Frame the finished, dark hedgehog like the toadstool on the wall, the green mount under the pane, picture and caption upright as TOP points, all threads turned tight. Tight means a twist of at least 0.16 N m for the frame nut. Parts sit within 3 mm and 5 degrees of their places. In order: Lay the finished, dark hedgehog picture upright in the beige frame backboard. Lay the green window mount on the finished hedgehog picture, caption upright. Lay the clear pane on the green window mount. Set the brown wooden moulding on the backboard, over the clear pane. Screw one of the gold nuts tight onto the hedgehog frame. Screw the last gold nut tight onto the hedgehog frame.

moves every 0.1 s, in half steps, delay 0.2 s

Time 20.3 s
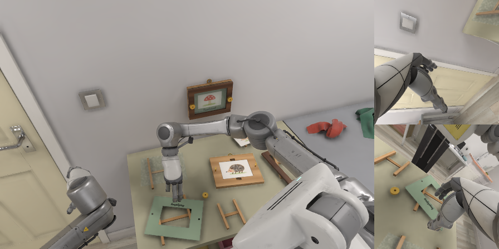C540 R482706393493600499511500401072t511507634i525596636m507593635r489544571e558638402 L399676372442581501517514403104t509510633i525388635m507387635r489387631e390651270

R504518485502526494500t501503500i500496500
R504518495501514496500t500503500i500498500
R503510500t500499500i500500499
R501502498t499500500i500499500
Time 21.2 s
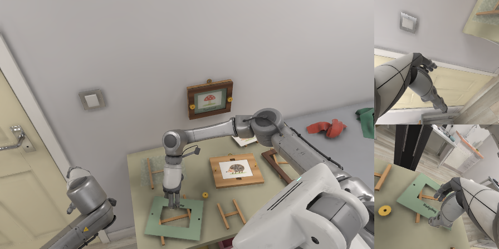C540 R483710389501600503484503401056t513515634i525587636m507587635r489544571e565637404 L399676372442581501517514403104t509510633i525388635m507387635r489387631e390651270

R500532497
R502540497
R502536497
R501524498
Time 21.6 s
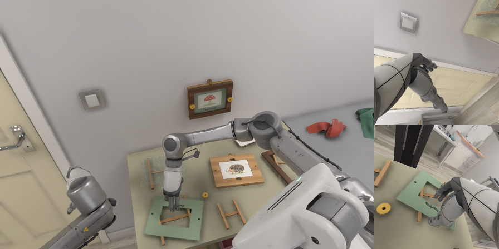C540 R483716388501600503484503401056t513515634i525587636m507587635r489544571e564640404 L399676372442581501517514403104t509510633i525388635m507387635r489387631e390651270

R501510498
R504502498
hold
hold
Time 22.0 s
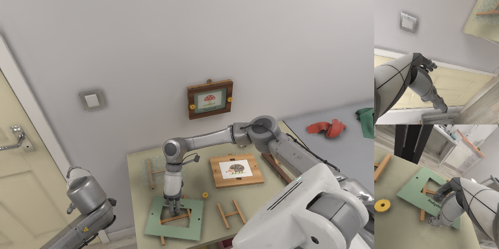C540 R483721388501600503484503401056t513515634i525587636m507587635r489544571e563644403 L399676372442581501517514403104t509510633i525388635m507387635r489387631e390651270

Ri500499500m500499500
Rt501504500i500496500m500496500
Rt501507500i500493500m500492500
Rt502510500i500495500m500495500
Rt501504500i500495500m500495500
